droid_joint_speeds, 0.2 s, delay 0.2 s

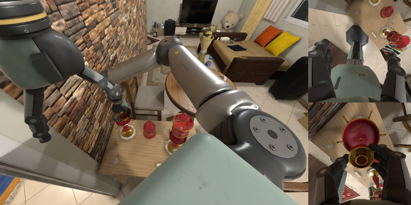R joints 98 24 -119 86 -65 8 -135, 573 -163 253, 0 -1 -100, 29 -96 1, 50, tips 0 -31 144, 23 28 146, 0 37 147, -23 28 146. L joints 153 10 -97 106 -73 60 -78, 336 -28 671, 0 0 -100, 0 -100 0, 126, tips 0 76 145, 23 -74 147, 0 -74 147, -23 -74 147. Torso joints 855. Base. Camera 117 -51 861, 52 -42 -74, -63 -78 0

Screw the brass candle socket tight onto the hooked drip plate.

[-0.07, -0.15, -0.04, -0.28, 0.02, 0.06, -0.10, 0.73, 0.000, 0.000, 0.000, 0.000, 0.000, 0.000, 0.000, 0.000, 0.000, 0.000, 0.000, 0.000, 0.00, -0.01, 0.01, 0.00, 0.00, 0.00, 0.01, 0.00, 0.000, 0.000, 0.000, 0.000, 0.000, 0.000, 0.000, 0.000, 0.000, 0.000, 0.000, 0.000, 0.000, 0.000, 0.000, 0.00]
